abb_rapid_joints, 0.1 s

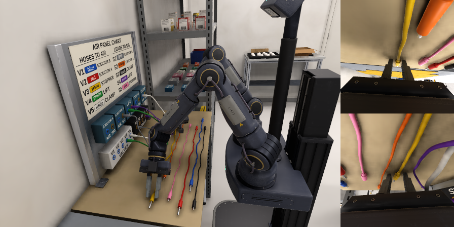R joints -30 40 -3 108 -64 67 135, 463 -166 867, 27 -59 -76, 91 41 0, 30. L joints -30 39 -37 107 -54 56 130, 444 359 867, -2 71 -71, -100 -2 0, 23. Torso joints 431. Base. Camera 212 873 1441, 24 -88 -42, -97 -23 -7
T_ROB_R: MoveAbsJ [-29.6,39.9,-3.2,107.8,-63.9,67.0,135.2], vmax, fine, tool0;
T_ROB_R: g_MoveTo 29.6;
T_ROB_L: MoveAbsJ [-30.4,39.4,-37.4,106.8,-54.4,56.2,129.5], vmax, fine, tool0;
T_ROB_L: g_MoveTo 22.6;
Set_torso [430.9];
Set_base [0.0,0.0,0.0];

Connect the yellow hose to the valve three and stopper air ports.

T_ROB_R: MoveAbsJ [-29.7,39.8,-3.1,107.7,-63.8,67.1,135.1], vmax, fine, tool0;
T_ROB_R: g_MoveTo 0.0;
T_ROB_L: MoveAbsJ [-30.5,39.3,-37.4,107.0,-54.7,56.0,129.4], vmax, fine, tool0;
T_ROB_L: g_MoveTo 0.0;
Set_base [0.1,0.0,0.0];
